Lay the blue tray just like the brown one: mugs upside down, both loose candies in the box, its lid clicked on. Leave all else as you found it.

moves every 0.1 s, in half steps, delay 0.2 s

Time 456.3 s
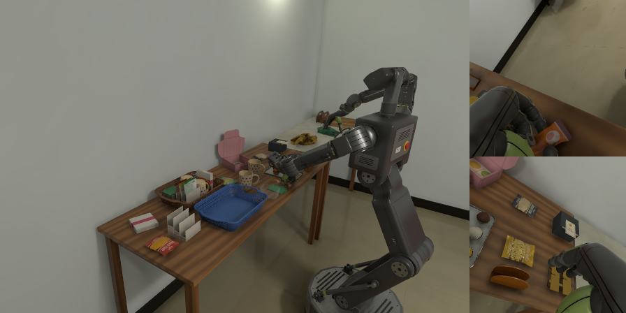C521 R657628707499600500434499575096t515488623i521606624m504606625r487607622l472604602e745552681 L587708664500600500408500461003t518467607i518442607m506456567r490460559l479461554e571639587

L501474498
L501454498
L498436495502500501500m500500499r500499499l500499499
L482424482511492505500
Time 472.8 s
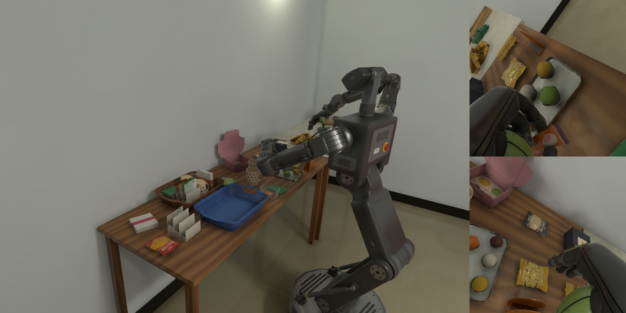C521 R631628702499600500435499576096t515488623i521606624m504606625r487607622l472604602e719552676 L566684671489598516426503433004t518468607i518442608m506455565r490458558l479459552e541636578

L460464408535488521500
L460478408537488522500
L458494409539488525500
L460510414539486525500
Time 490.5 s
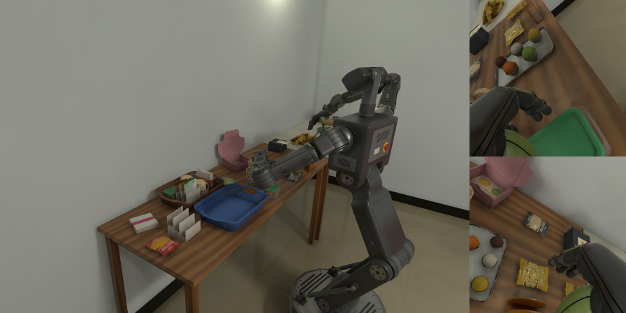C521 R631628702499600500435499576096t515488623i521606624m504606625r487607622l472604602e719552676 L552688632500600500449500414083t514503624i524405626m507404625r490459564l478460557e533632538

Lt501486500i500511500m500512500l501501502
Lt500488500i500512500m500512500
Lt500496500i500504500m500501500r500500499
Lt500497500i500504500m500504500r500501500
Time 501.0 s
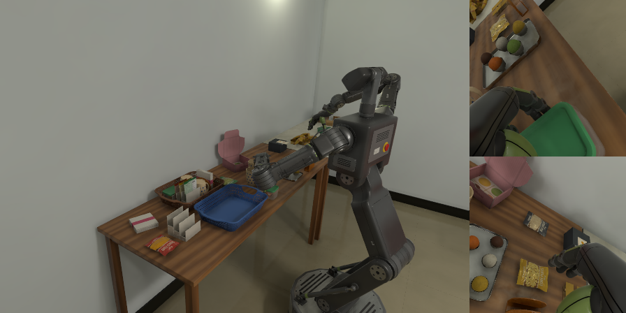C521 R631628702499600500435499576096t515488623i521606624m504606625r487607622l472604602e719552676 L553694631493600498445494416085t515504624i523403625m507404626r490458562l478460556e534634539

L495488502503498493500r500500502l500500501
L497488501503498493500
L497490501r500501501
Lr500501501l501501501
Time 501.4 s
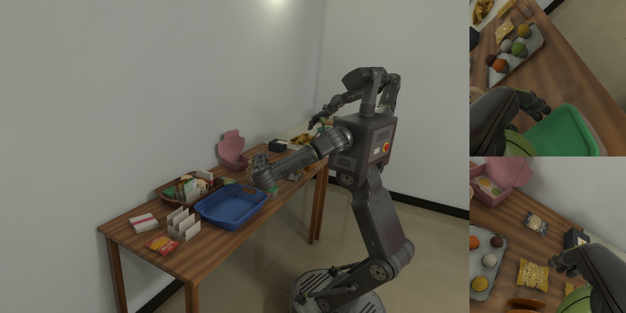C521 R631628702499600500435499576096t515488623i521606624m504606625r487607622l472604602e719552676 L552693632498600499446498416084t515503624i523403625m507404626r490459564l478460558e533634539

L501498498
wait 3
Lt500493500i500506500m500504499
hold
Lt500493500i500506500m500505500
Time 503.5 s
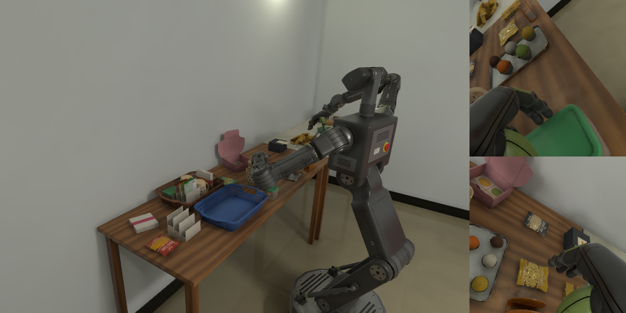C521 R631628702499600500435499576096t515488623i521606624m504606625r487607622l472604602e719552676 L552691632500600500446500416069t515495624i524410626m507411625r490460560l479460554e533634538

L521490496498498521500t499496500i500503500m500503500r499498499
L517498496498498516500t499498500m500505500r500501508l500502507
L510502498499500508500t499497500i500504500m500505500
Lt500497500i500504499m500505500r500501507
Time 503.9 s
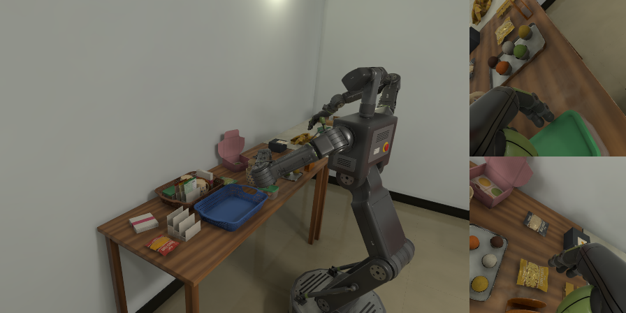C521 R631628702499600500435499576096t515488623i521606624m504606625r487607622l472604602e719552676 L554688631490599498447493415055t516485625i524416626m506415625r490459558l479459552e532632539

Lt500497500i500504499m500505500
Lt500497500i500505500m500505500
Lt500497500i500505500m500505500
Lt500496500i500505500m500505500
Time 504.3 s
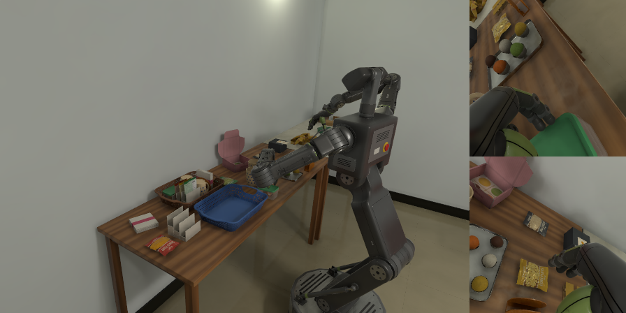C521 R631628702499600500435499576096t515488623i521606624m504606625r487607622l472604602e719552676 L555689631486599498447491415046t515482625i524421625m506421625r490460566l478461559e532632539

Lt500496500i500505500m500505500
Lt500496500i500505500m500505500
Lt500496500i500505500m500505500
Lt500496500i500505500m500505500
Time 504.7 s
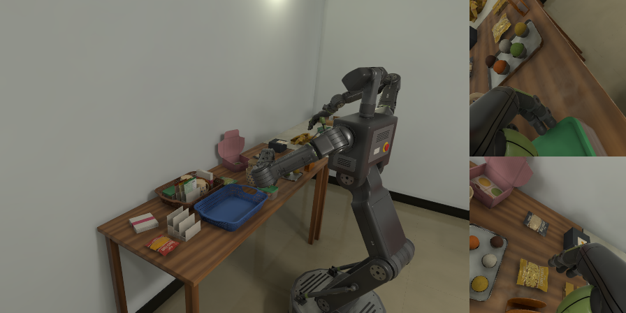C521 R631628702499600500435499576096t515488623i521606624m504606625r487607622l472604602e719552676 L555689631486599498447491415035t515478625i524427625m506428625r490460566l478461560e532632539

Lt500495500i500505500m500505500
Lt500495500i500505500m500505500
Lt500495500i500505500m500505500
Lt500495500i500505500m500505500
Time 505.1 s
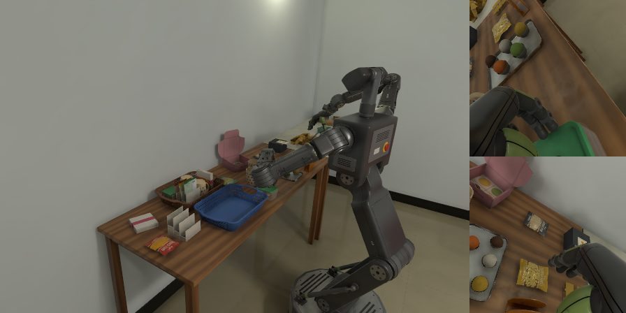C521 R631628702499600500435499576096t515488623i521606624m504606625r487607622l472604602e719552676 L555689631486599498447491415026t515474625i524432625m506433625r490460566l478461560e532632539

Lt500495500i500505500m500505500
Lt500495500i500505500m500505500
Lt500495500i500505500m500505500
Lt500495500i500505500m500505500
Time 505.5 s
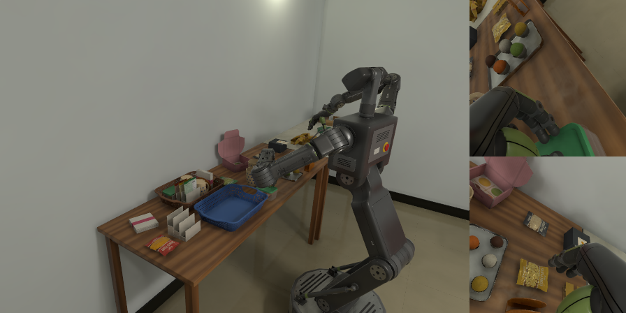C521 R631628702499600500435499576096t515488623i521606624m504606625r487607622l472604602e719552676 L555689631486599498447491415012t515467625i524439625m506440625r490460566l478461560e532632539

Lt500495500i500506500m500505500
L498498499t499495500i500506500m500505500
L482498506502504496500t499495500i500505500m500504500
L462496514501508492500t500495498i499503499m500503499
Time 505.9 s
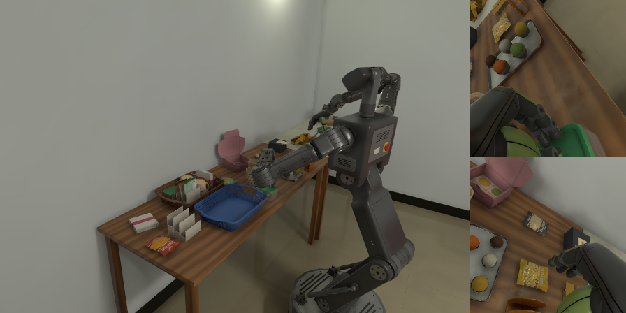C521 R631628702499600500435499576096t515488623i521606624m504606625r487607622l472604602e719552676 L555689631486599498447491415002t516462625i524444626m506445625r490460566l478461560e532632539

L445496523500510489500t501490497i499505498m499505498r500500498l501499498
L440496525501512487500t502485494i498507497m499507496r500500497l501499497
L438496524503512488500t501492498i499504499m500504499
L441498523503510488500t500497499i499502499m500502499r500500497l501500497
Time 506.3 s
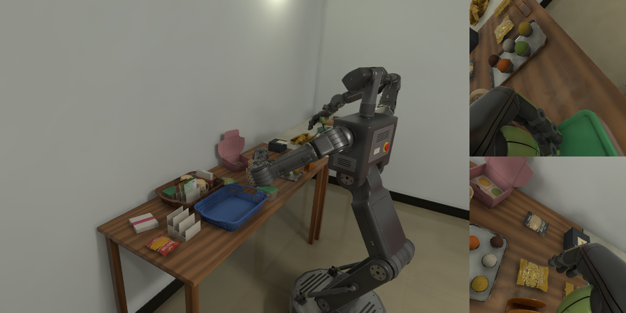C521 R631628702499600500435499576096t515488623i521606624m504606625r487607622l472604602e719552676 L546689635492600499442494419000t515457624i524449625m506449625r490460565l479461559e531631544

L456508517501508492500r500500497l500500498
L474518511i500502499
L490524504500502500500r500499499l500499499
L498520499
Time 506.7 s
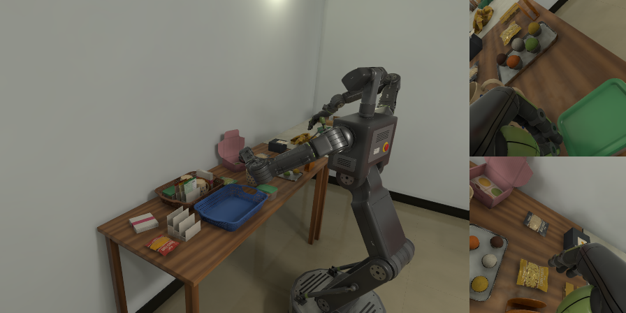C521 R631628702499600500435499576096t515488623i521606624m504606625r487607622l472604602e719552676 L536690640500600500437500423000t515458624i523449625m506449625r490460561l479460555e532633550

L504512495
L508502492
L510498491
L510498491
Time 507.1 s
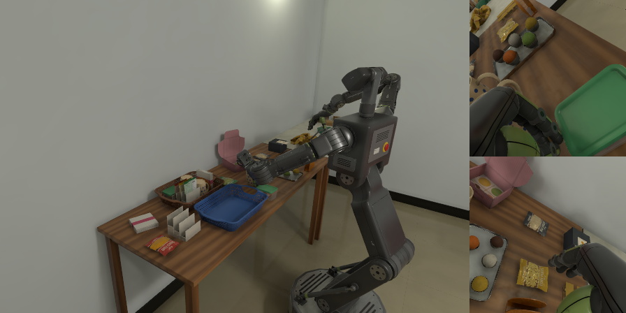C521 R631628702499600500435499576096t515488623i521606624m504606625r487607622l472604602e719552676 L535694640500600500436500423000t515458624i524449625m506449625r490459561l479460555e533634550

L510498491
L508498492
L505498493
hold
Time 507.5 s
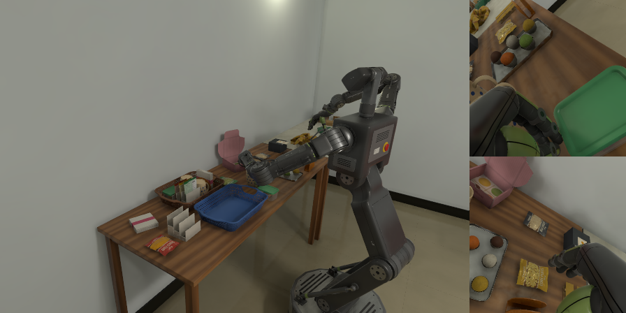C521 R631628702499600500435499576096t515488623i521606624m504606625r487607622l472604602e719552676 L537694638500600500436500423000t515458624i524449625m506449625r490459561l479460555e533634548

hold
hold
L499490502
L497482501t500505500i501494501m501494501r500500501l500500501
L497476501t500518501i501482501m500485500r500501503l501502503
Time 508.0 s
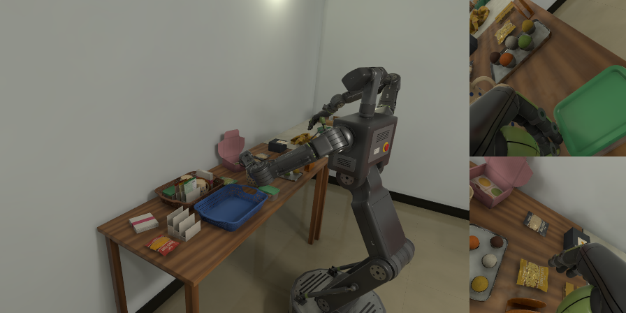C521 R631628702499600500435499576096t515488623i521606624m504606625r487607622l472604602e719552676 L537694638500600500436500423000t515458624i524449625m506449625r490459561l479460555e533634548

L501474498t500525501i501477501m500473501r500502504l500502503
L509476493t500523500i500479500m500478500l500502503
L516482487i499487499m500486500r500500502l500500502
L522492483
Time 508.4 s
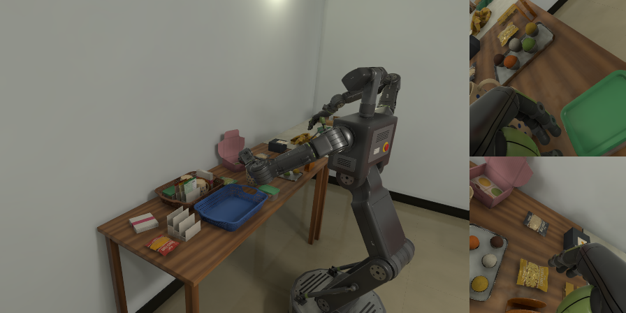C521 R631628702499600500435499576096t515488623i521606624m504606625r487607622l472604602e719552676 L537689638500600500436500423030t515476625i525431626m506430626r490461564l479461557e532632548

L527498481r500499501
L531500478
L531500478l500500501
L531500478
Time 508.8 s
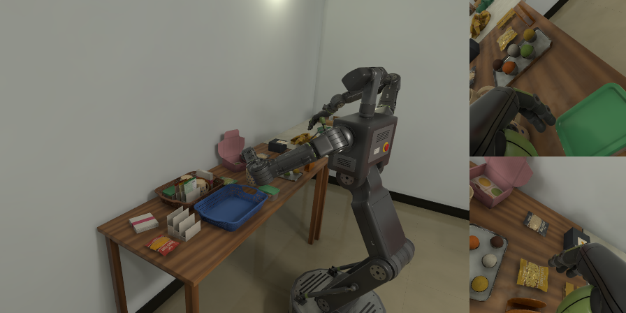C521 R631628702499600500435499576096t515488623i521606624m504606625r487607622l472604602e719552676 L542688635500600500436500423048t515485624i524422625m506422626r490460565l479461559e532632543

L531502478e499494482
L530502480
L527500481
L521500485
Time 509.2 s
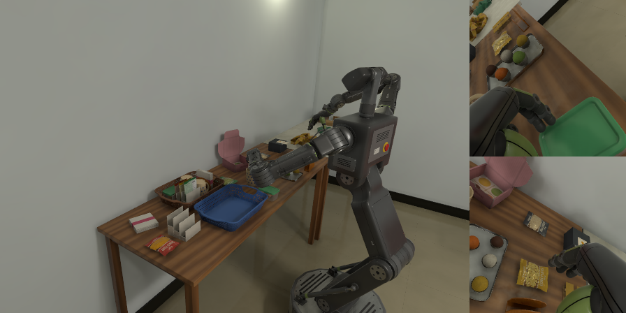C521 R631628702499600500435499576096t515488623i521606624m504606625r487607622l472604602e719552676 L549688630500600500436500423048t515485624i524422625m506422626r490460566l479461560e532631538

L515500489
L509506493
L503512497
L501512498
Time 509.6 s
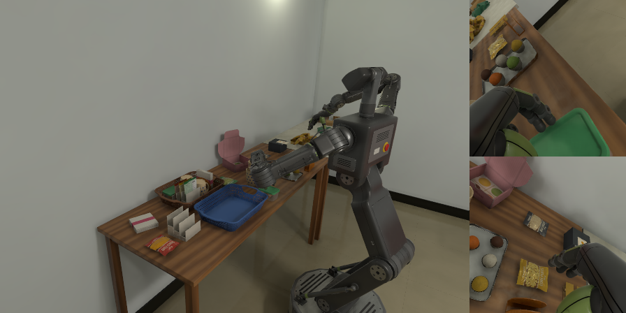C521 R631628702499600500435499576096t515488623i521606624m504606625r487607622l472604602e719552676 L553689628500600500436500423048t515485624i524422625m506422626r490460566l479461560e532631536

L501510498
L501510498
L501514498t500499500
L499518497i499499500m500499500
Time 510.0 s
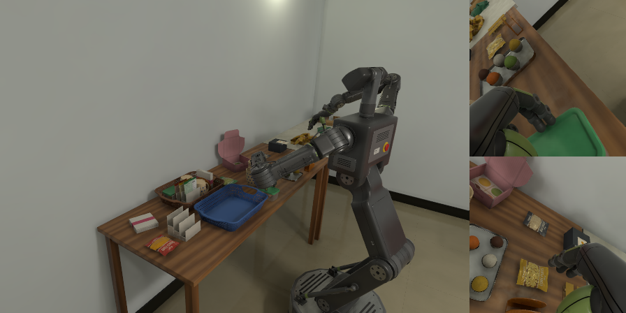C521 R631628702499600500435499576096t515488623i521606624m504606625r487607622l472604602e719552676 L553690628500600501436500423048t515486624i524422625m506422625r490460566l479461560e532632537

L499522497t500498500
L500522496
Lm500498501
Lt500497501
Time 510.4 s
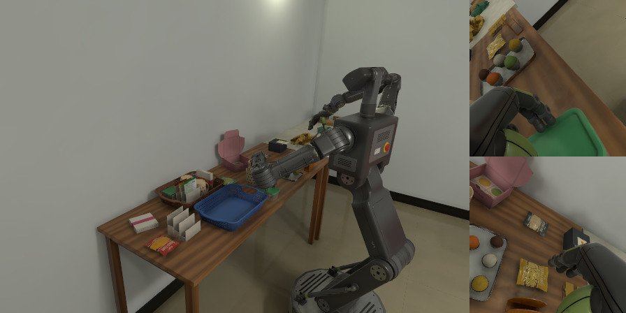C521 R631628702499600500435499576096t515488623i521606624m504606625r487607622l472604602e719552676 L553691628500600501436500423048t515486624i524423625m506423625r490460566l479461560e532632537

hold
Li500498501
L500524496t500496500m500498501
L500526496
L498500499500500500500
hold
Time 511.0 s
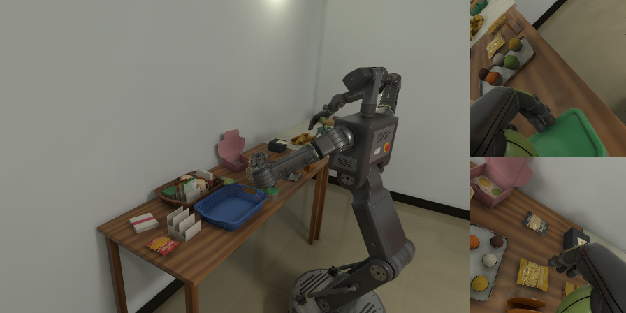C521 R631628702499600500435499576096t515488623i521606624m504606625r487607622l472604602e719552676 L553691628499600500436500423048t515486625i524422625m506422625r490460566l479461560e532632537

Lt500499500m500499500
Lt500501500
hold
Lt500502500m500500499
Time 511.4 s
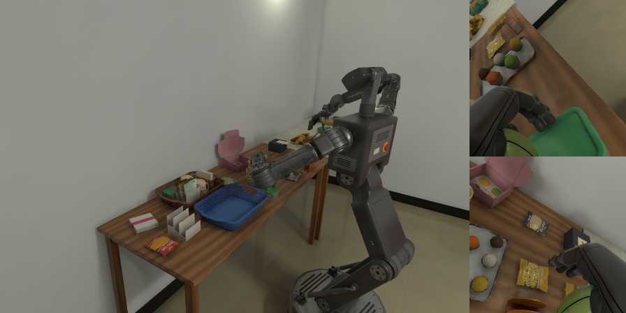C521 R631628702499600500435499576096t515488623i521606624m504606625r487607622l472604602e719552676 L552690628500600500436500423047t515483625i524421626m506421626r490460566l479461560e532632537

L502496496m500501500
L502490496t500507500i500496500m500497500
L502488496t500518499i500483499m500485500
L501492498500498500500t500520500i500481500m500481500
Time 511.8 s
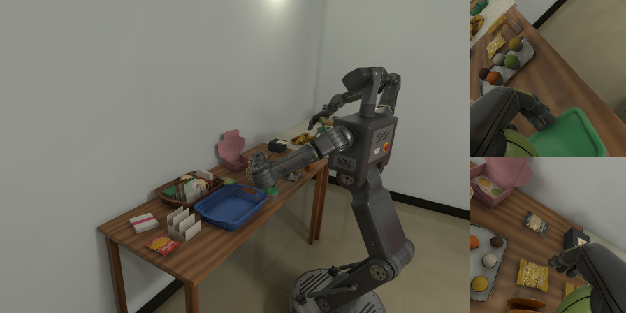C521 R631628702499600500435499576096t515488623i521606624m504606625r487607622l472604602e719552676 L553690628499600500436500423050t515485625i524420626m506420625r490460566l479461560e532632537

L501506498t500515500
L501518498i500495500
L501522498
L501520498
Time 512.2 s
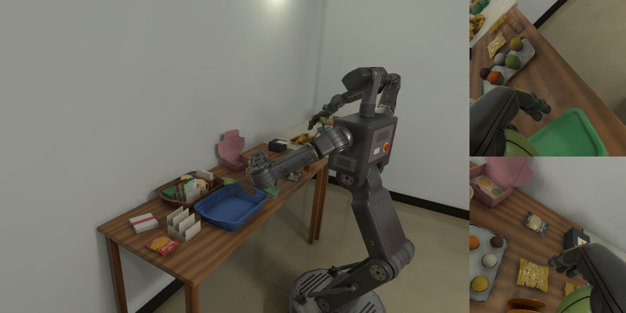C521 R631628702499600500435499576096t515488623i521606624m504606625r487607622l472604602e719552676 L552691628499600500437500422088t515505625i524401626m506402625r490460566l479461560e533632537

L501512498
L503504499
hold
hold
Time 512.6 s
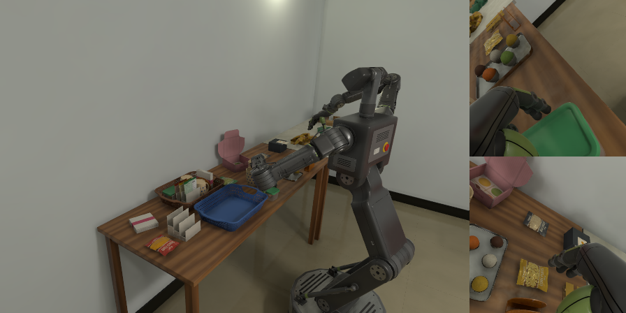C521 R631628702499600500435499576096t515488623i521606624m504606625r487607622l472604602e719552676 L552694628499600500437500422088t515505625i524402626m506402625r490460566l479461560e533633537

Lt500496500i500503500m500504500
Li500504500m500505500
Lt500496500
Lt500497500i500503500m500505500
Lt500497500i500503500m500505500
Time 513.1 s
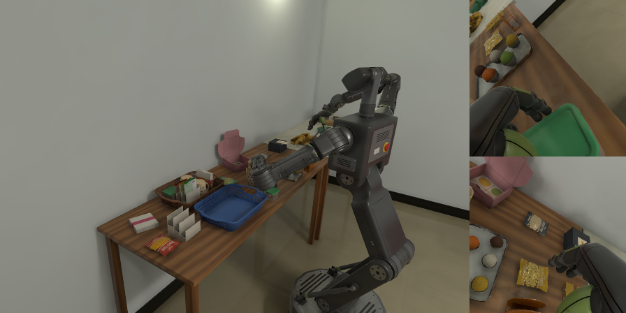C521 R631628702499600500435499576096t515488623i521606624m504606625r487607622l472604602e719552676 L553694628499600500437500422080t515501625i524406626m506406625r490460566l479461560e533633537

Lt500497500i500503500m500505500
Lt500497500i500503500m500505500
Lt500502500i500503500m500500499
Li500503500m500499500
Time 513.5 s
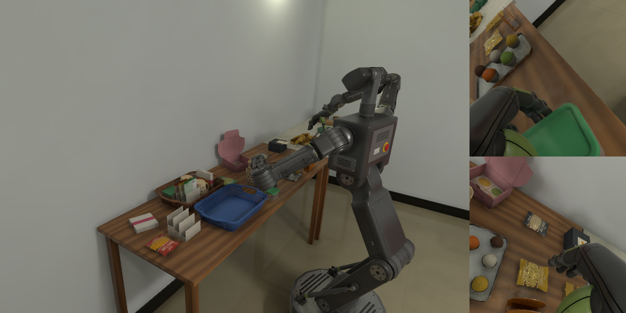C521 R631628702499600500435499576096t515488623i521606624m504606625r487607622l472604602e719552676 L553694628499600500437500422074t515499625i524409626m506410625r490460566l479461560e533633537

Li500503500
Li500503500
Lt500501500i500503500
Lt500499500i500499500m500501500
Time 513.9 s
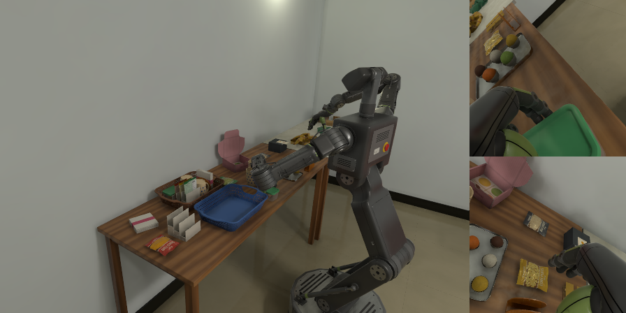C521 R631628702499600500435499576096t515488623i521606624m504606625r487607622l472604602e719552676 L553694628499600500437500422076t515501625i524412626m506409625r490460566l479461560e533633537

Lt500493501i500501500m500503500r500500499l500499499
Lt500488501i500503500m500505500r500500497l501500497
Lt500488501i500505500m500505499
Li499506500m500505499r500500497l501499497
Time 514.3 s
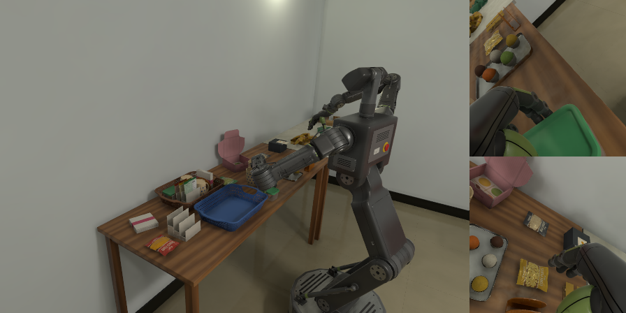C521 R631628702499600500435499576096t515488623i521606624m504606625r487607622l472604602e719552676 L553694628499600500437500422073t515499625i524412626m506411626r490460565l479461559e533633537

Li499507500m500505499r500500497l501500497
hold
Lr500500497l500500498
Li500506500r499500497l500500498
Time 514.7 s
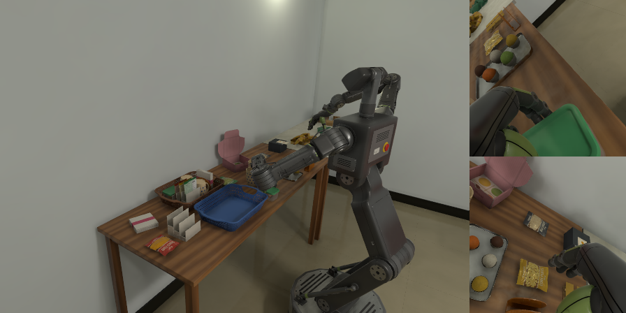C521 R631628702499600500435499576096t515488623i521606624m504606625r487607622l472604602e719552676 L553694628499600500437500422071t515498625i523412626m506412625r491460561l480461555e533633537

hold
L501488498t501491500m500504500r500499498l500499498
L501476498t501492500i500505500r500499498
L501464498
L501454498m500503500r500499499l500499499
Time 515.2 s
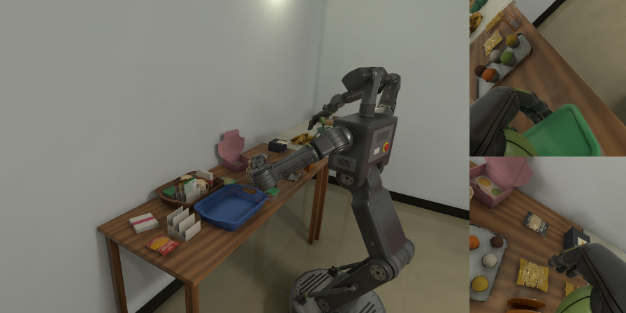C521 R631628702499600500435499576096t515488623i521606624m504606625r487607622l472604602e719552676 L553694628500600500437500422071t515499625i524412625m506412625r490460558l479460553e533633537

L501452498t500492501
L501456498i499504500r500498499l500499499
L501472498
L501488498
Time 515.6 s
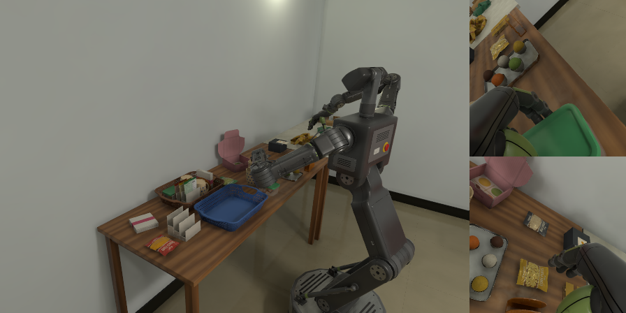C521 R631628702499600500435499576096t515488623i521606624m504606625r487607622l472604602e719552676 L552685628499600500437500422072t515499625i524412625m506412625r490459557l478459552e532630536

hold
hold
hold
L506474511500498500500
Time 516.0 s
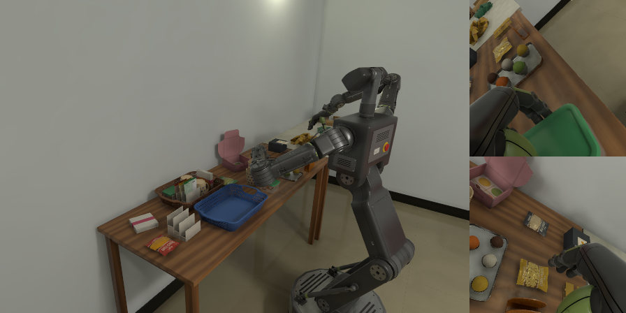C521 R631628702499600500435499576096t515488623i521606624m504606625r487607622l472604602e719552676 L553682628500600500437500422072t515499625i523412625m506412625r490457556l478458551e531629536

L511448526500494500500
L514424538500480500500
L514410538500464500500
L507410529502452501500
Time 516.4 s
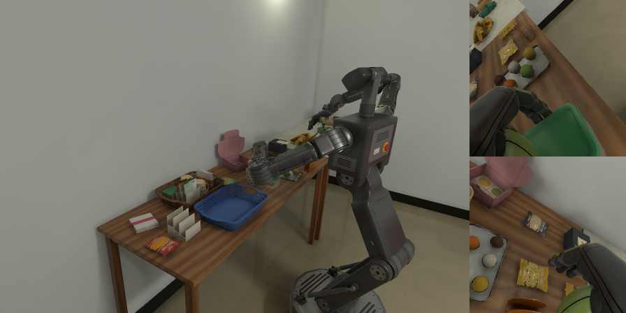C521 R631628702499600500435499576096t515488623i521606624m504606625r487607622l472604602e719552676 L554672633500600500443500418072t515499625i523412625m506412625r490457556l478458551e530627540

L502420516502444501500
L490434498500440500500
L481446483500438500500e493474486
L471464466502438501500e496474468
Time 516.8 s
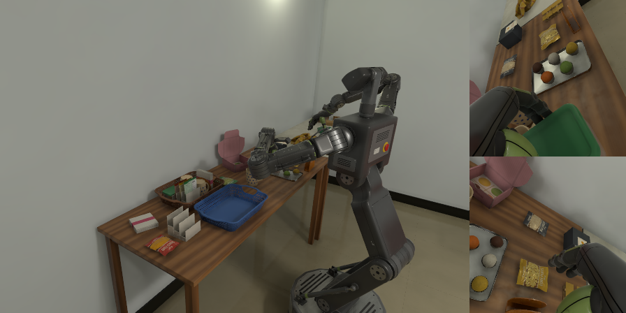C521 R631628702499600500435499576096t515488623i521606624m504606625r487607622l472604602e719552676 L555657637499600500472500404072t515499625i523412625m506412625r490457556l478458551e528623543

L462480450502440501500
L454498433500440500500
L449512420500442500500
L445526414500446500500
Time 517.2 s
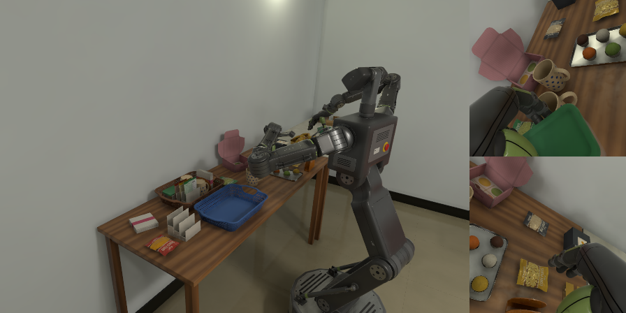C521 R631628702499600500435499576096t515488623i521606624m504606625r487607622l472604602e719552676 L546651627498600500523500403072t515499625i523412625m506412625r490457556l478458551e528617532

L445534412500448500500
L447540413500450500500
L448542416500452500500
L450546417499454502500
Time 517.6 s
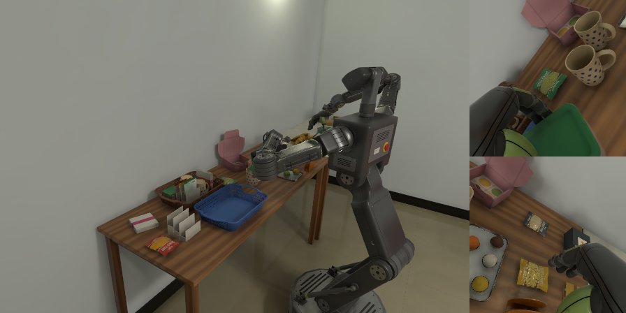C521 R631628702499600500435499576096t515488623i521606624m504606625r487607622l472604602e719552676 L534658609498600500559501419072t515499625i523412625m506412625r490457556l478458551e533611513

L453546420499458502500
L463538437500468500500
L475528455500480500500
L488514476500490500500
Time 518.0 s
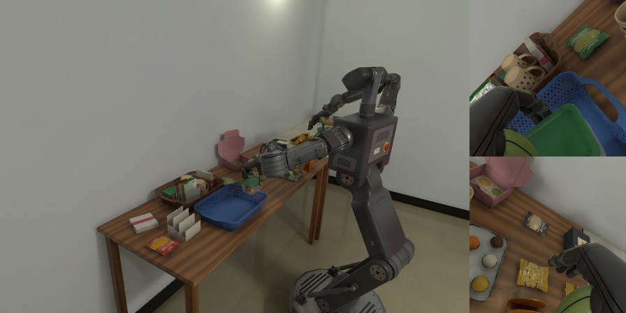C521 R631628702499600500435499576096t515488623i521606624m504606625r487607622l472604602e719552676 L524667594498600499579501438072t515499625i523412625m506412625r490457556l478458551e537604504

L497502492
hold
Lt499493500i500504500r499499500
hold
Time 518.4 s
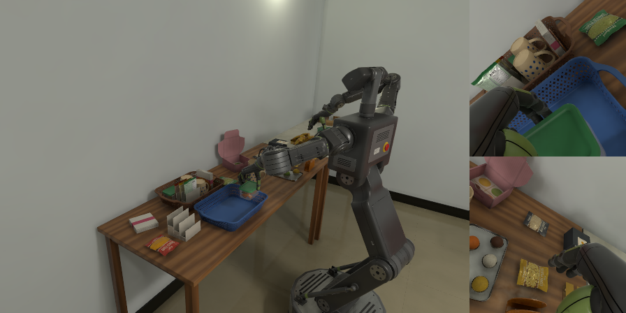C521 R631628702499600500435499576096t515488623i521606624m504606625r487607622l472604602e719552676 L522670589498600499583501444072t515499625i523412625m506412625r490457556l478458551e539601501

L503498499
L507504509499500502500
L514516530
L515530537497500501500
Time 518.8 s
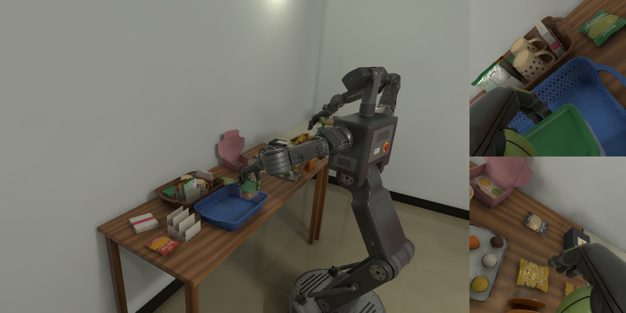C521 R631628702499600500435499576096t515488623i521606624m504606625r487607622l472604602e719552676 L522670590498600498583501444072t514499624i524412625m506412625r490457556l478458551e538602502

L510546524t501493501i500504500
L503556508
L503558499
L502550496
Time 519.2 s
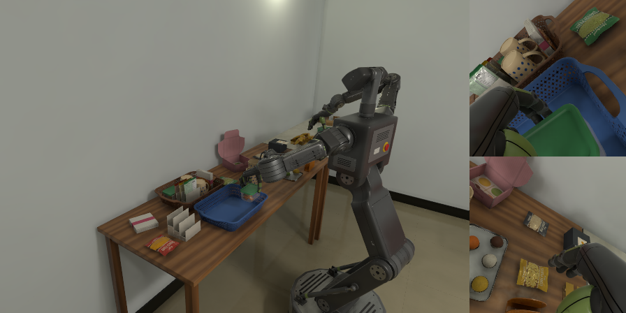C521 R631628702499600500435499576096t515488623i521606624m504606625r487607622l472604602e719552676 L524678595497600497583500444072t514499624i524412625m506412625r490457556l478458551e536611508

L501538498t501492500i500505500m499504499
L500528500
L502524501
L503522499e498506506
